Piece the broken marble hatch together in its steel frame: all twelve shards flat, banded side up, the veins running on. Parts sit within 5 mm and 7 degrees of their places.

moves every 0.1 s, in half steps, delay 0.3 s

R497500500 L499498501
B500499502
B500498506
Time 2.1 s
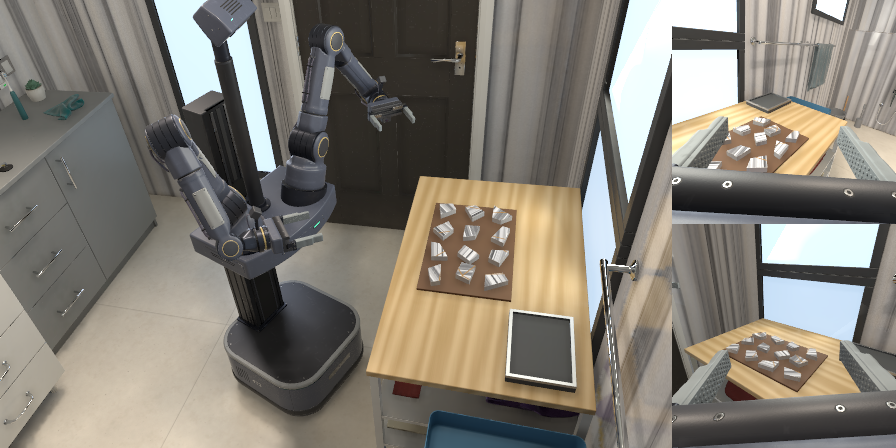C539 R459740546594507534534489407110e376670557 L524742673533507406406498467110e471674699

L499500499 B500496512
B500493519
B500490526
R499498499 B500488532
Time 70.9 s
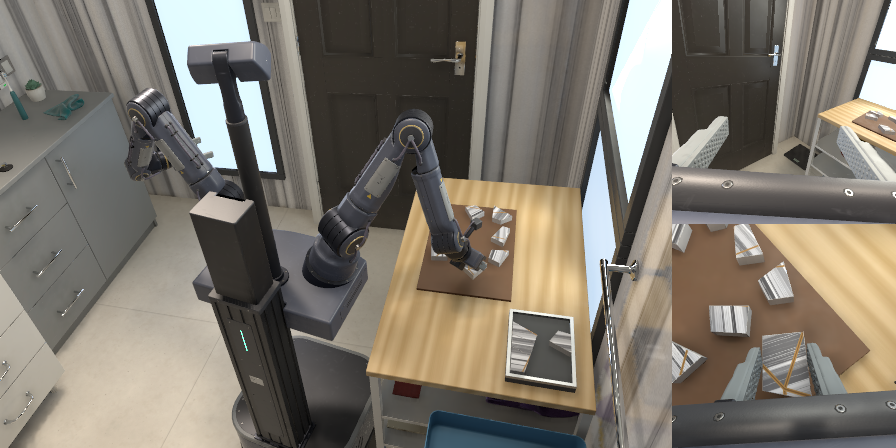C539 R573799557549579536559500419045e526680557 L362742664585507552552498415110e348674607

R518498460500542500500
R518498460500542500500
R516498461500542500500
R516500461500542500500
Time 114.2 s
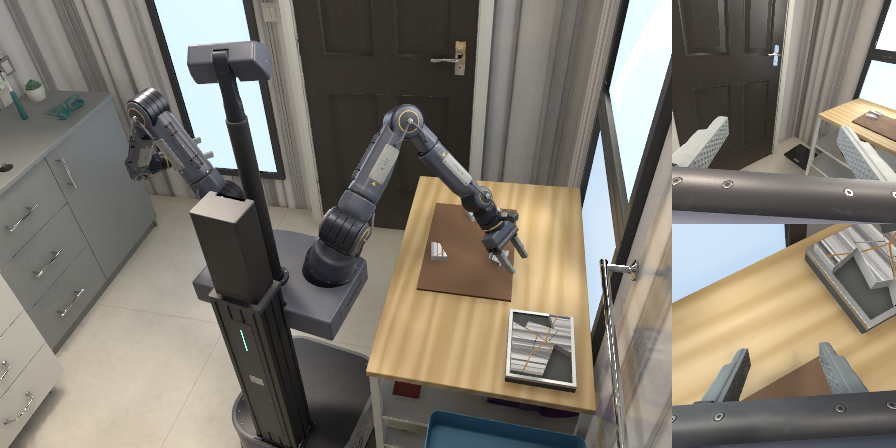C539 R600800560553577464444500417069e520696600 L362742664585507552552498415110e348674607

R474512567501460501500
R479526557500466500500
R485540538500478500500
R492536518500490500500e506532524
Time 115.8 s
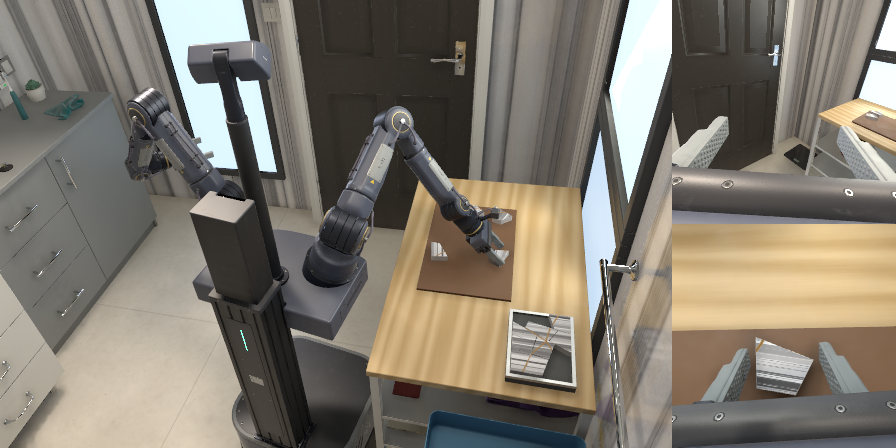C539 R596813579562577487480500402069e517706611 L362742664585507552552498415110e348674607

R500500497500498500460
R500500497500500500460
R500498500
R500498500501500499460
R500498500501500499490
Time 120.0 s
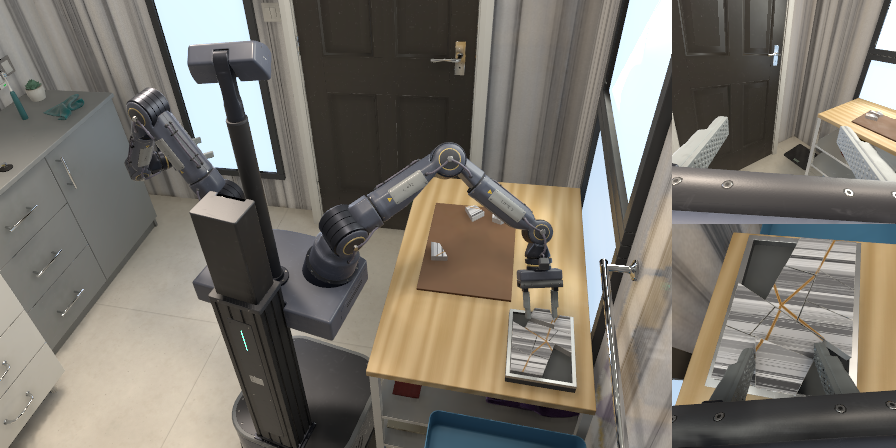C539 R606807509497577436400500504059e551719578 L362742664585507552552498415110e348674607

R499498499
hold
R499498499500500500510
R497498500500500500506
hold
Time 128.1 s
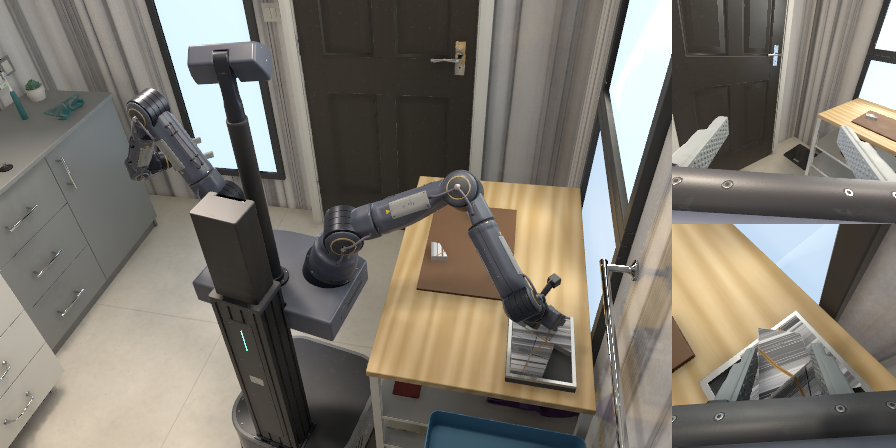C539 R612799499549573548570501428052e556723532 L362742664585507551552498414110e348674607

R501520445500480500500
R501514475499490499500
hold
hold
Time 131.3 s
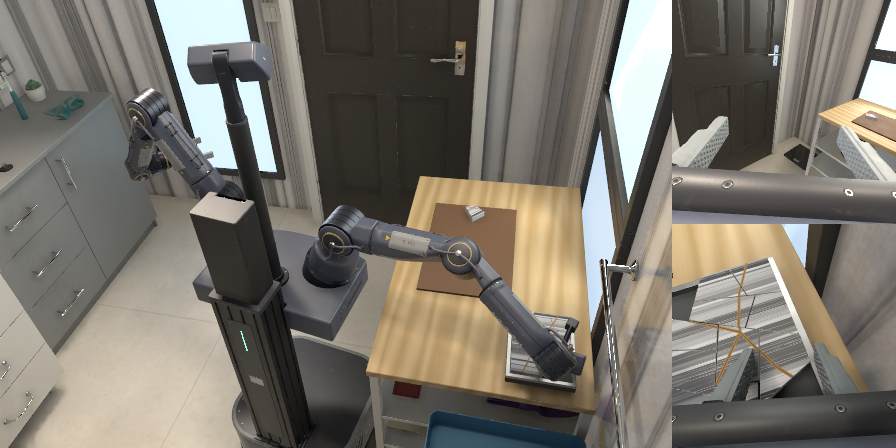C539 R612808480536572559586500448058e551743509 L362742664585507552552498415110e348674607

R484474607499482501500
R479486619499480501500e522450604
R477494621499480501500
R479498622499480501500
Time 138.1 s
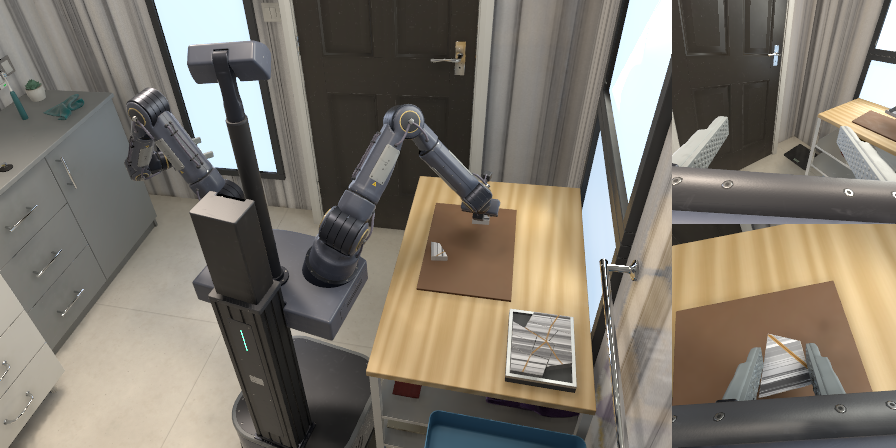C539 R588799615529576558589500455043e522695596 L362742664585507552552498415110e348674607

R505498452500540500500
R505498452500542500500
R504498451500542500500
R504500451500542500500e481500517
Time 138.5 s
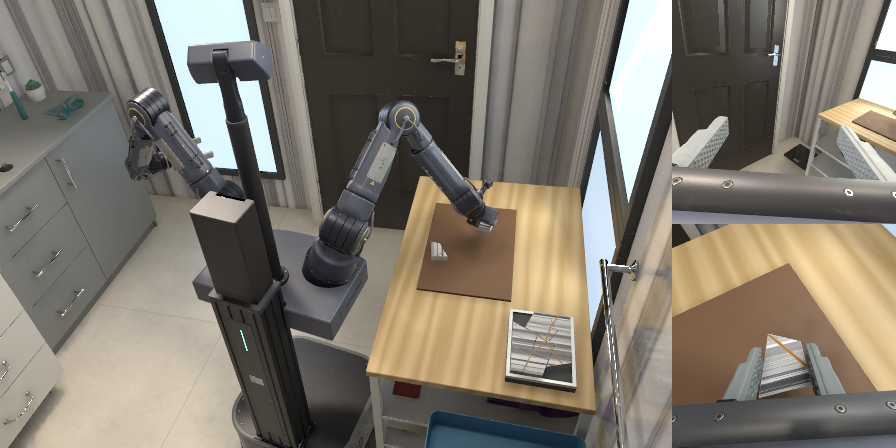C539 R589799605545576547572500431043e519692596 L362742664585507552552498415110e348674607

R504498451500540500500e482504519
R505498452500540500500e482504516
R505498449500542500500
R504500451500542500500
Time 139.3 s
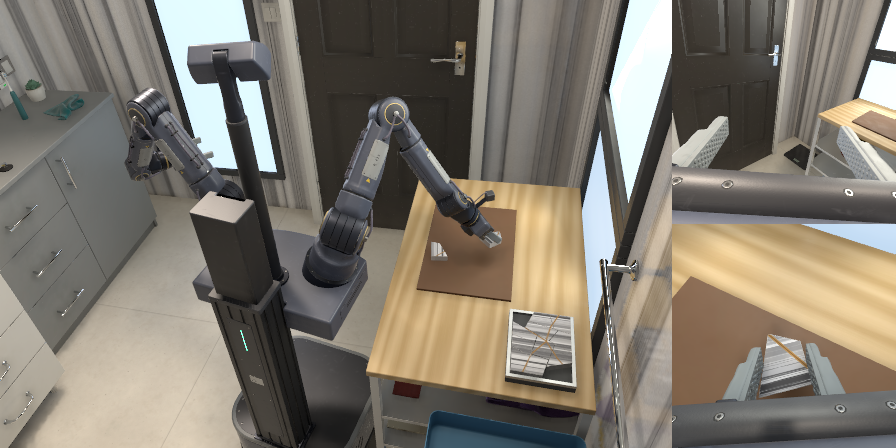C539 R591799586563576514521500402043e513692601 L362742664585507552552498415110e348674607

R502500452500542500500
R504498451500540500500
R504498451500540500500
R502498449500542500500
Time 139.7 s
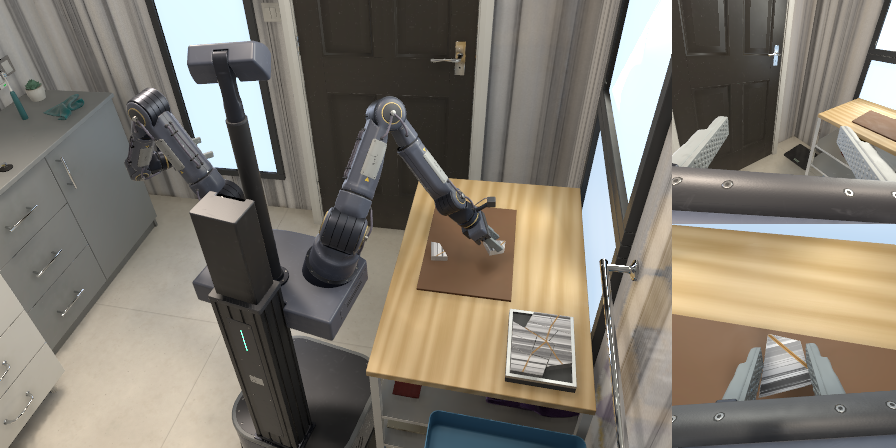C539 R592799576564576494491500400043e511693603 L362742664585507552552498415110e348674607

R502500449500542500500
R501498450500542500500
R501498450500542500500
R502498452500542500500
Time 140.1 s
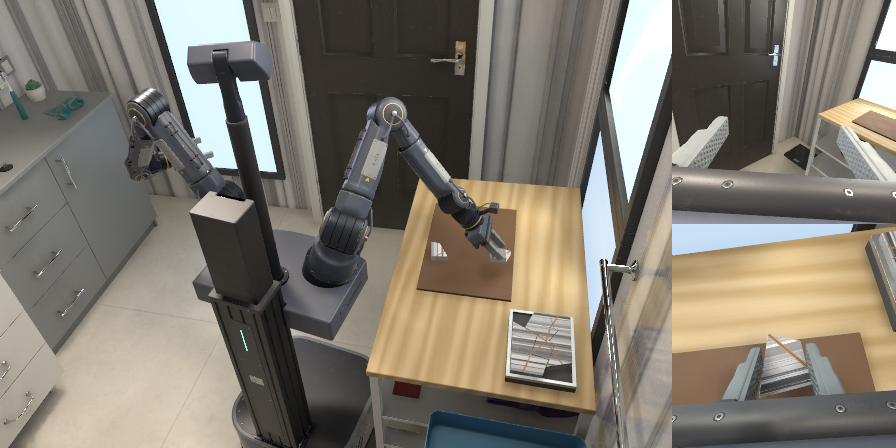C539 R593799566560576476463500407043e513694603 L362742664585507552552498415110e348674607

R501500450500542500500
R501500450500542500500
R501498450500540500500
R502498452500540500500
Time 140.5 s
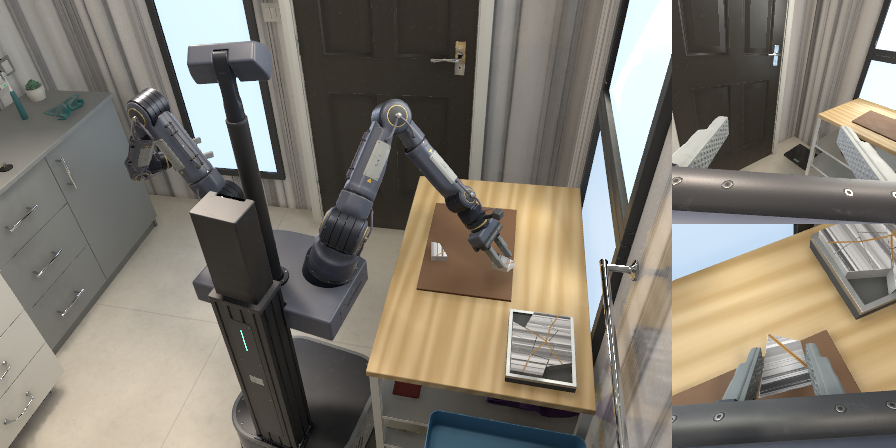C539 R593799556550576459437500422043e517696601 L362742664585507552552498415110e348674607

R501498450501542499500
R501498450500542500500e530520492
R501498450500542500500
R501498453500542500500
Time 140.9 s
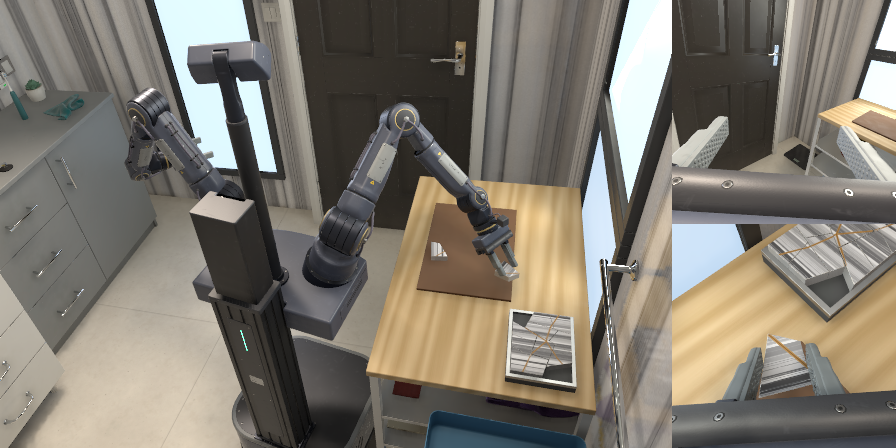C539 R593799547536576446417500444043e523698599 L362742664585507552552498415110e348674607

R499498452500542500500
R499498452500540500500
R499500452500540500500
R499500452500542500500
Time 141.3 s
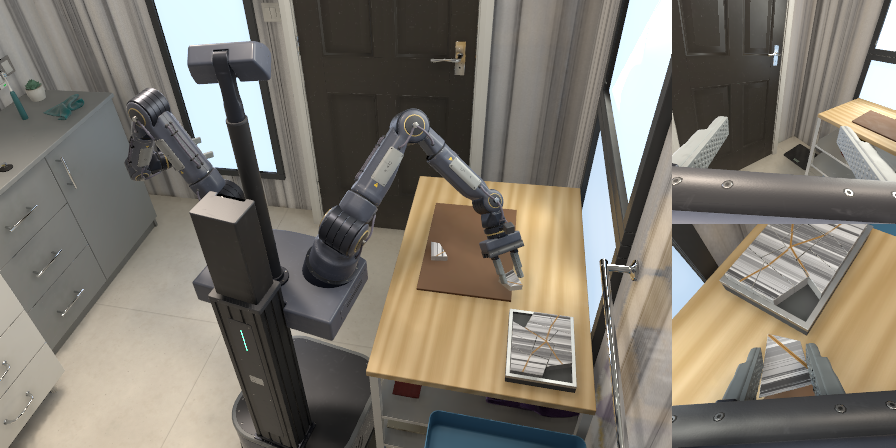C539 R593799537518576438404500471043e530703596 L362742664585507552552498414110e348674607

R501498453500542500500
R501498453501542499500
R499498452501542499500
R501500453500540500500
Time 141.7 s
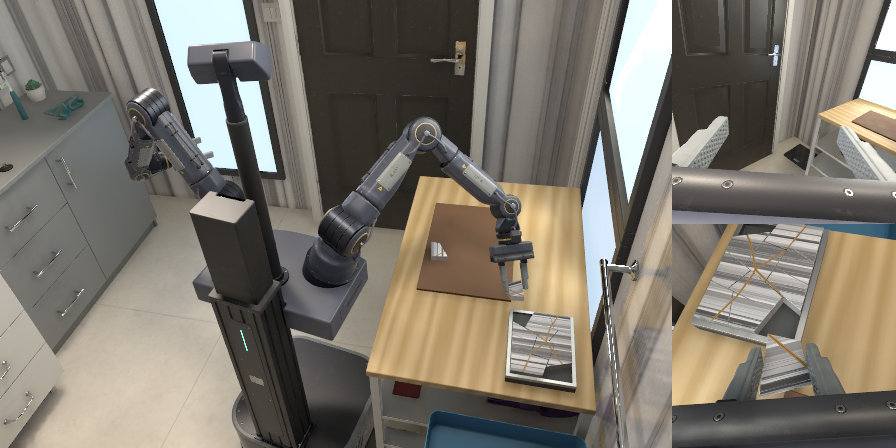C539 R593799527500576435400500500043e538708591 L362742664585507552552498414110e348674607

R499504457500538500500
R500510465500532500500
R500516473500524500500e525536480
R499520484500514500500
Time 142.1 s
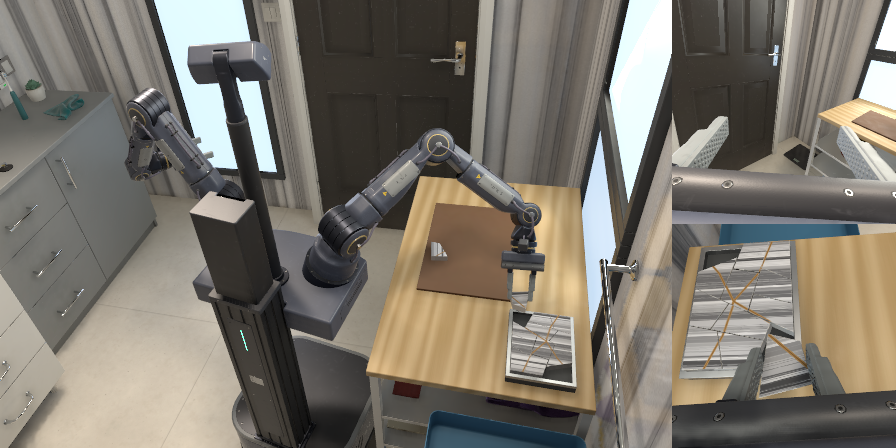C539 R594799518481576438404500529043e546714583 L362742664585507552552498414110e348674607

R499512493
R497504497
R499498499
hold
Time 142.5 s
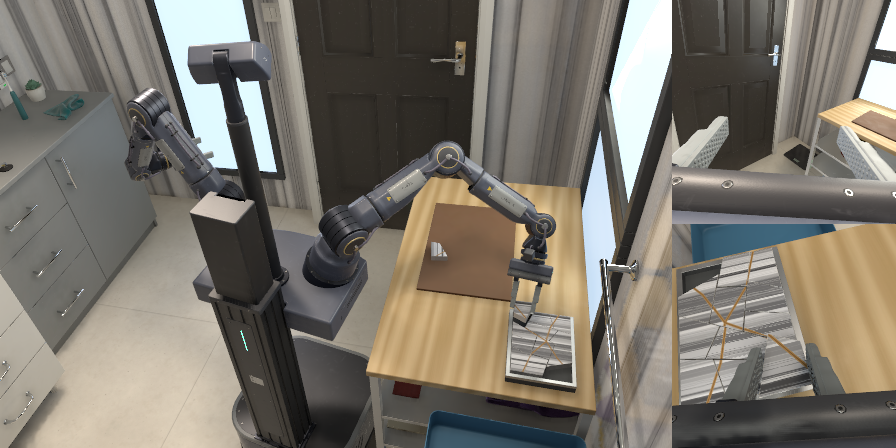C539 R594803514472576442410500544043e550720580 L362742664585507552552498415110e348674607

hold
R499506499
R499514499
R499518496
R500516494
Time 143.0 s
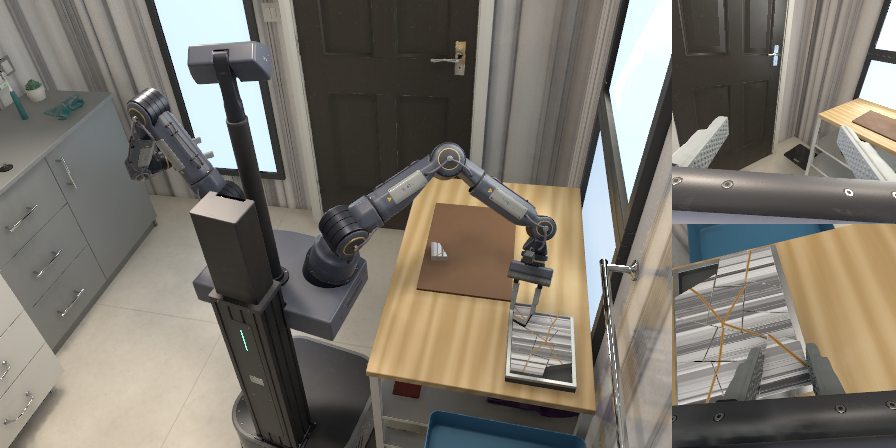C539 R594804513472576442410500543043e550720580 L362742664585507552552498415110e348674607

R499514496
R499514499
hold
R499502499
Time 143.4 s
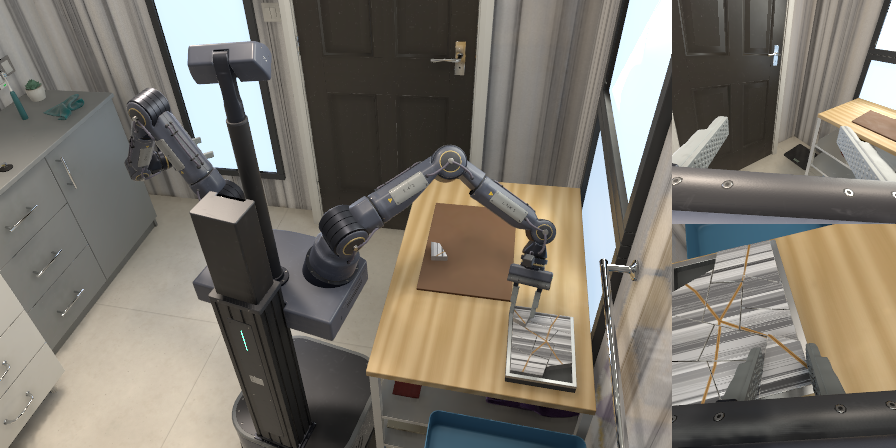C539 R594807513472576442410500543043e551722579 L362742664585507552552498415110e348674607

hold
hold
R499498499500500500510
R499498499500500500507
hold
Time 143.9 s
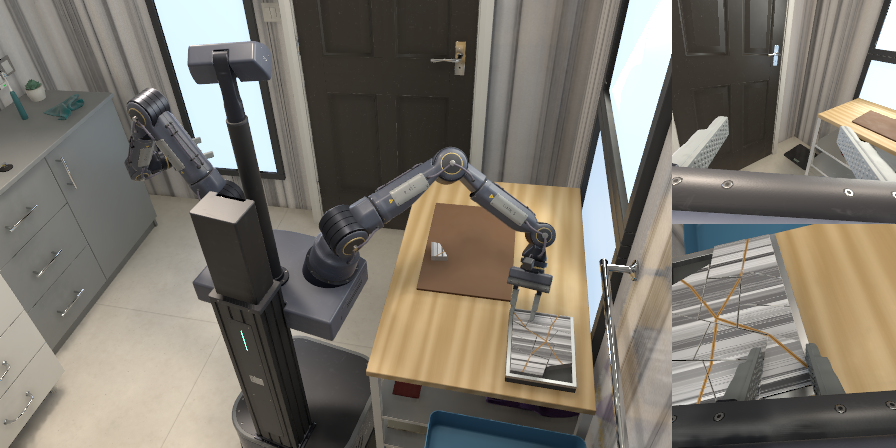C539 R594809513472576442410500543043e552723579 L362742664585507552552498415110e348674607

hold
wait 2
R497488503
R496470504501498499500
R486456518501488499527
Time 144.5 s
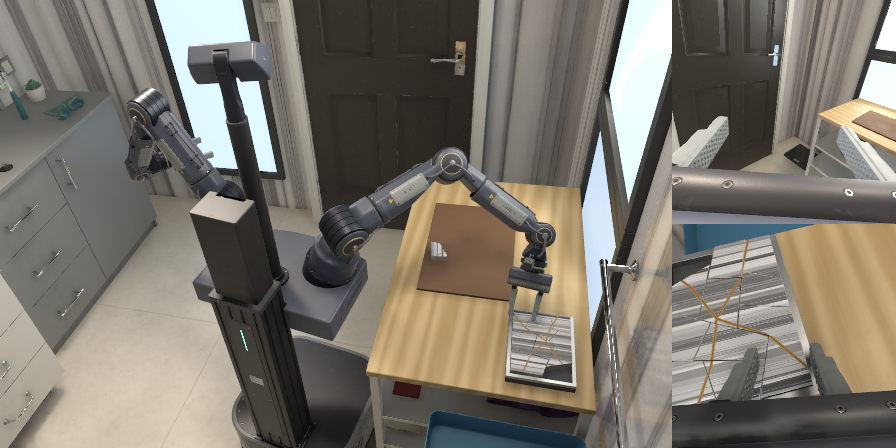C539 R594809513472576442410500543050e552723579 L362742664585507552552498415110e348674607

R473456538501476499500
R460468558504466499500
R454482566504460499500e431434555
R453494570504458499500e428442552
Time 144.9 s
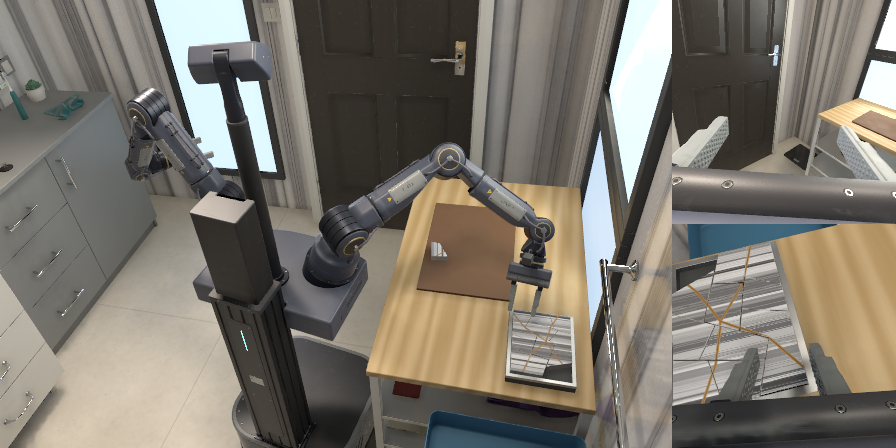C539 R592803515475577441408500538050e546714583 L363742664585507552552498415110e348674607

R454498571504458499500e428450546
R453500570506458500500e430452536
R454500569506460500500e431458531
R454500569504460502500
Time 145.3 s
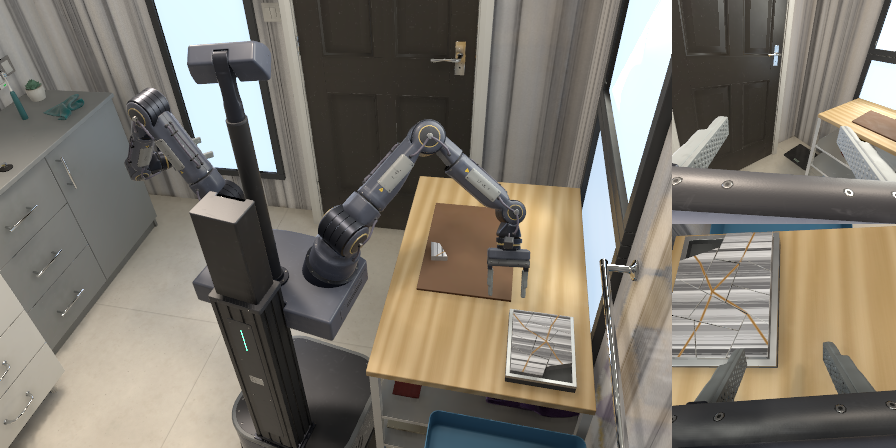C539 R582800531496579439400500508077e532702593 L362742664585507552552498415110e348674607

R456500570504458502500
R456500570504458502500
R454500571506458503500
R454500569506460503500
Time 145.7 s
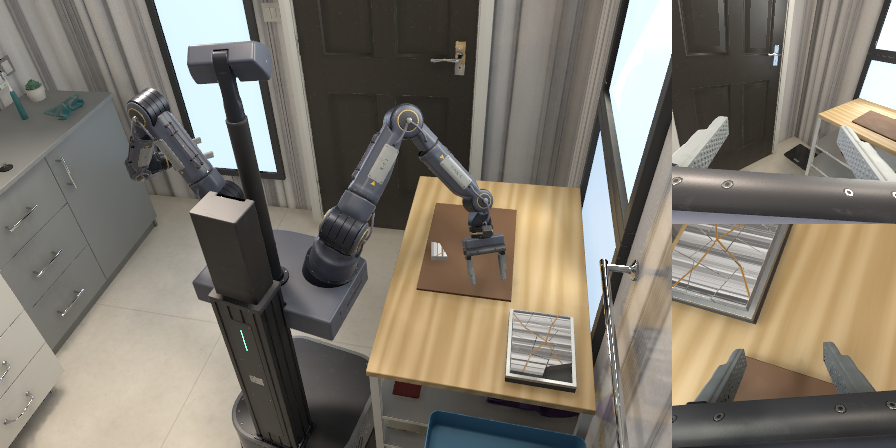C539 R574800543510581442402500482077e518694599 L362742664585507552552498415110e348674607

R456500567506460503500
R456500567504460502500
R456500570504460502500
R454500571506460503500
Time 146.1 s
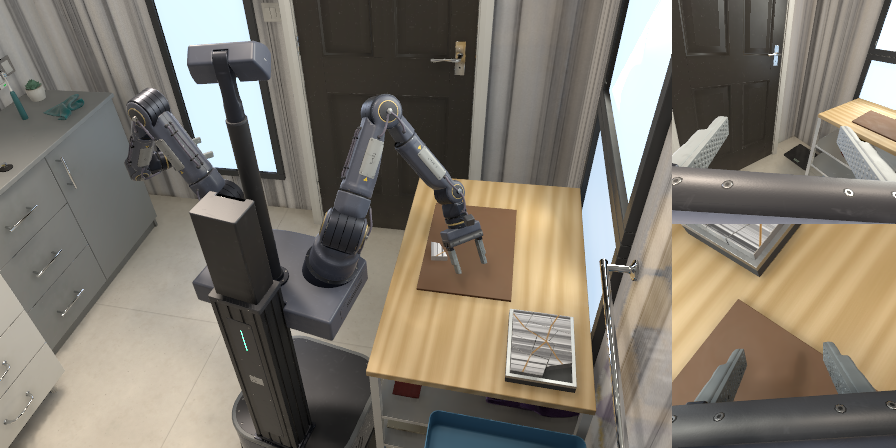C539 R565800558525583450411500454077e504688601 L362742664585507552552498415110e348674607

R454500571504458504500
R456500570504458504500
R455502573504458504500
R457508569504462504500
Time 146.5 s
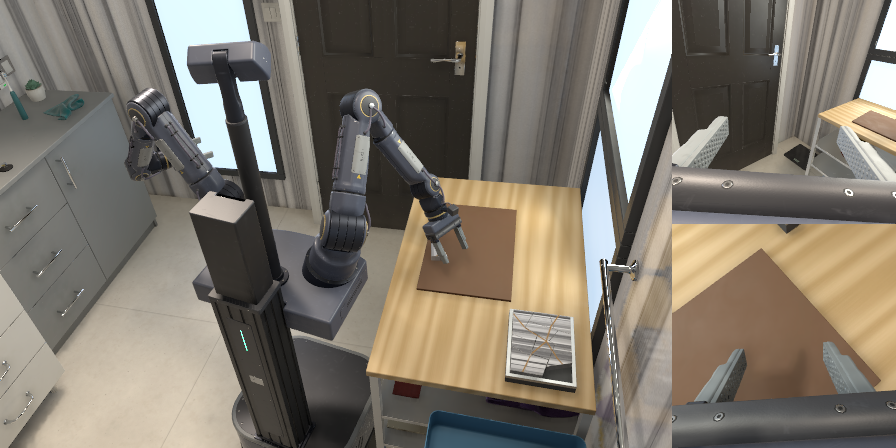C539 R556800573537585462428500430077e491684602 L362742664585507552552497415110e348674607

R459518565501464504500
R466528549501470504500
R479538530503480503500
R492532512501492501500
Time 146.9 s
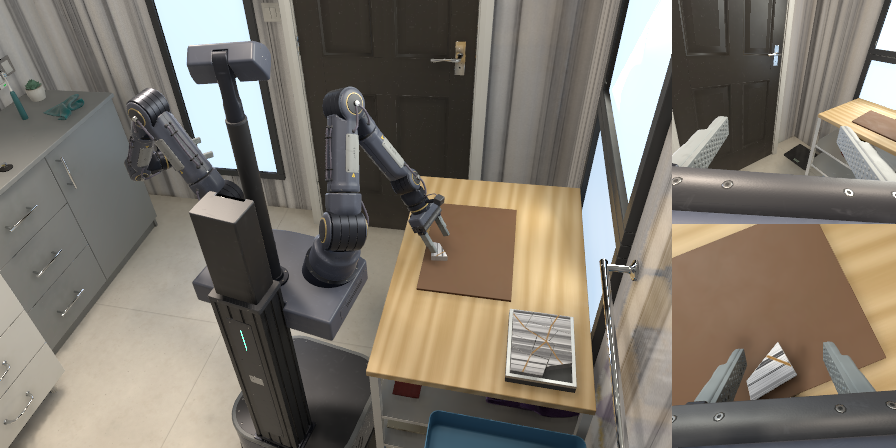C539 R547801588543587476451500413077e481683602 L362742664585507552552497415110e348674607

R498518504
R500504500
hold
hold
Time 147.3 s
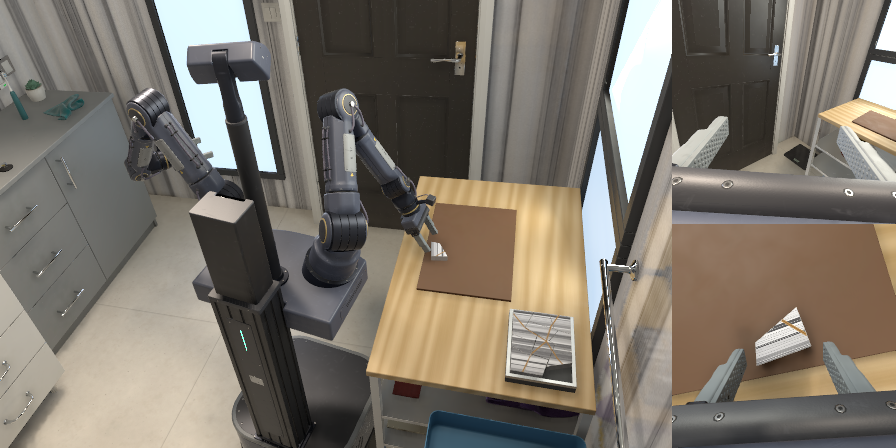C539 R543807594545587481462500407077e479687607 L362742664585507552552497415110e348674607

hold
hold
R503500497
hold
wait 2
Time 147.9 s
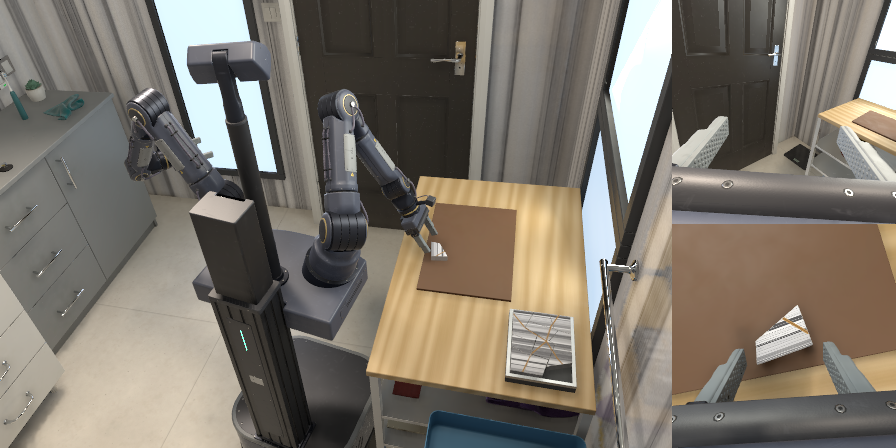C539 R543808594545587481462500408077e480687607 L362742664585507552552497415110e348674607

R513516491
R523530487
R520532490
R510522496
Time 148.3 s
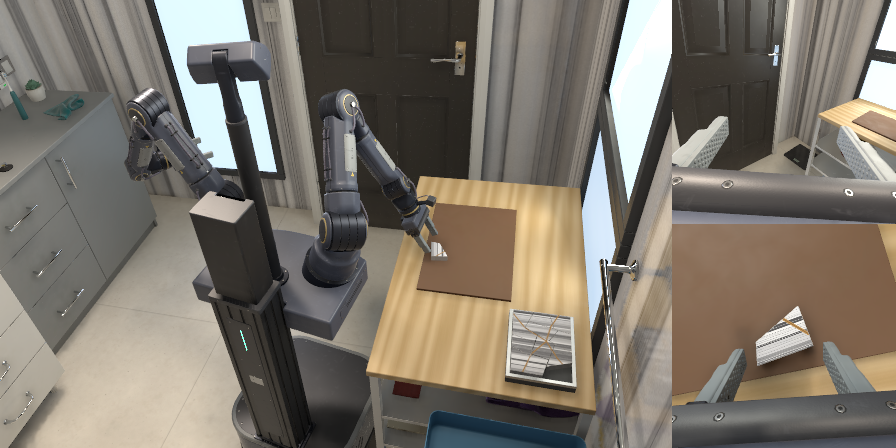C539 R544809594545587481462500408077e481688608 L362742664585507552552497415110e348674607

R501510499
hold
hold
R500500497501500499460
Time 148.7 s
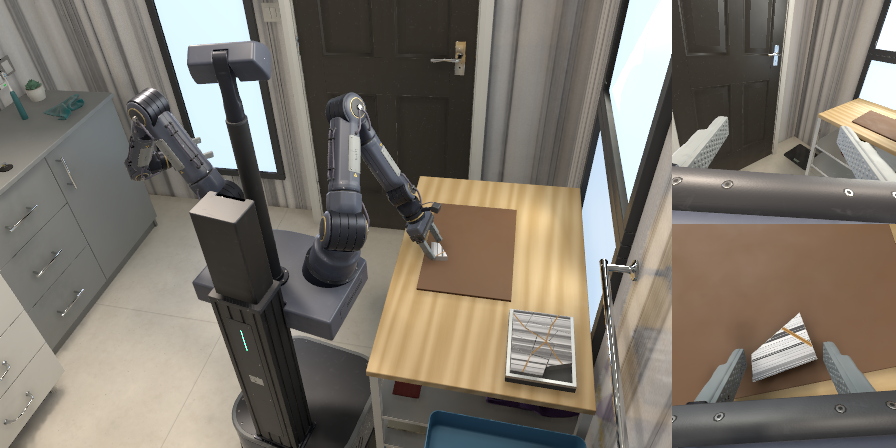C539 R546814593545587481462500408077e484693613 L362742664585507552552497415110e348674607

R500500497500500500460
R500500497500500500460
hold
R500498497500500500490
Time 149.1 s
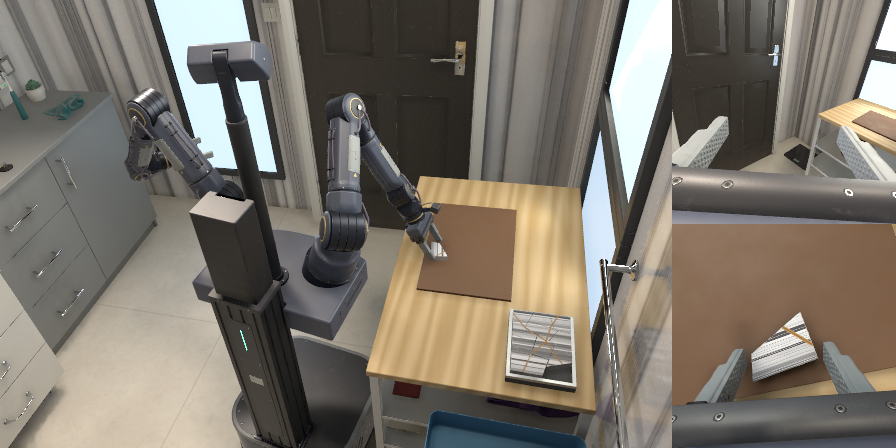C539 R546814592545587481462500408077e484694613 L362742664585507552552497415110e348674607

R500498497500500500490
R501496499500500500490
R501480499
R503460494500498500500
R511442474501492499500
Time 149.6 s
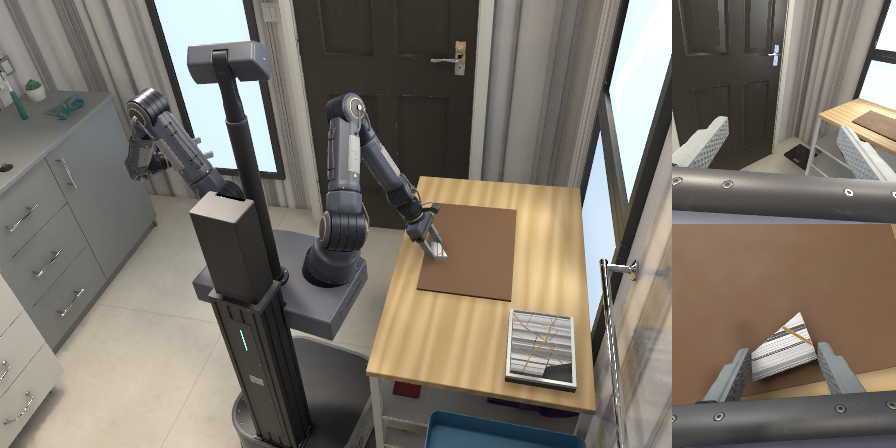C539 R546813592545587481462500408066e484693613 L362742664585507552552497415110e348674607

R525434450501484499500
R539450421500476500500
R550474403500470500500
R553492395500466500500e585492463
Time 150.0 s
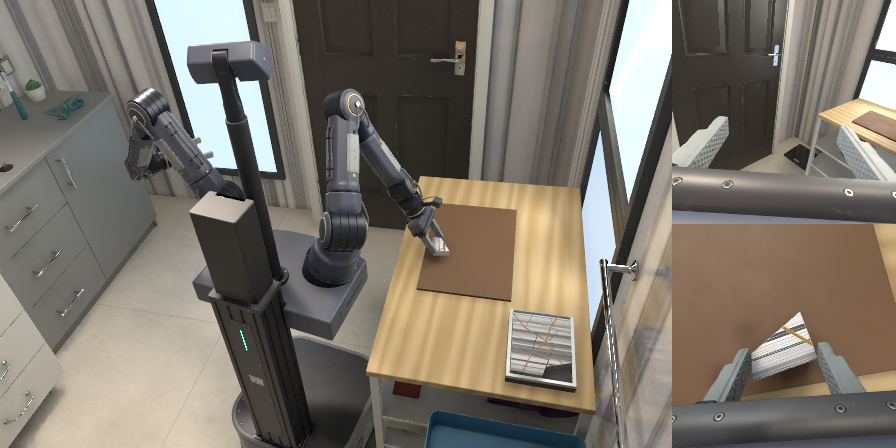C539 R549803588546587484467500406066e484683602 L362742664585507552552497414110e348674607

R552496393499466499500e598498454
R553498392499466499500e605500440
R553498392499466499500
R553498392500466500500
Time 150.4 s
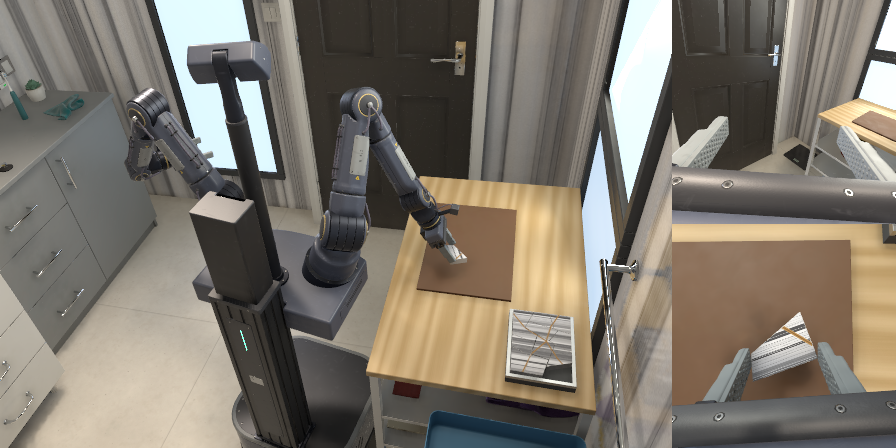C539 R559800568548588495490501401066e501680592 L362742664585507551552497414110e348674607

R550498395500468500500
R552498391499466499500
R550498392499466499500
R550498392499466501500e579552450
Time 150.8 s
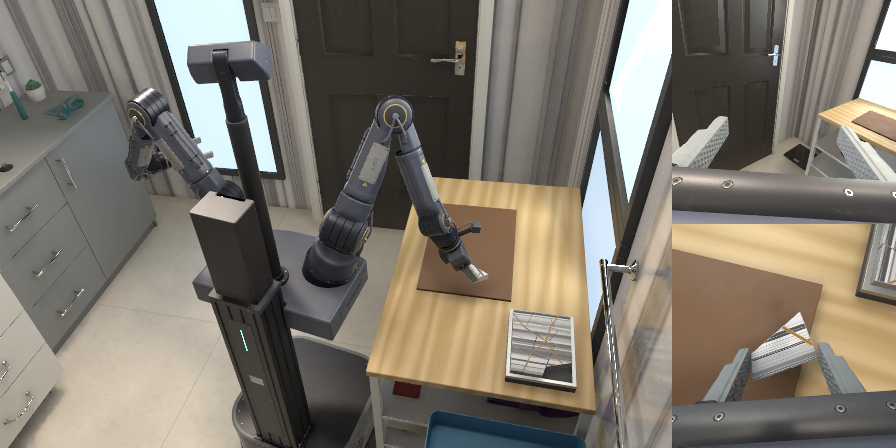C539 R570800547548587507514501401066e521681575 L362742664585507551552498414110e348674607

R550500392499466501500e579562453
R550500392500466500500e576568444
R549498391499466499500
R549498391499466499500
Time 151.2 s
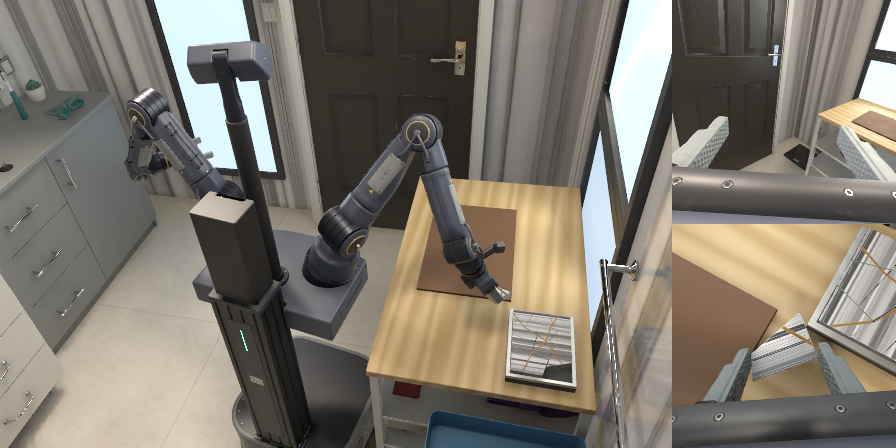C539 R580800525544588518538500407066e536690564 L362742664585507551552498414110e348674607

R549498393499468499500
R552498391500466500500
R550498395501466499500
R549498393500466497500
